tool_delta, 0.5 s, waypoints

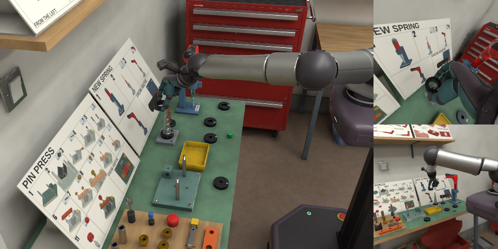R -88 712 1106, -39 91 -11, -27 0 96, 29, tips 15 16 124, 16 75 125, 6 44 63, -10 41 57, -22 41 52. Camera 895, 0 59 81, 100 0 0

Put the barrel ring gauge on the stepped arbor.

R473529501500500499485t502515498i501485498m500500500r500501499l500500500
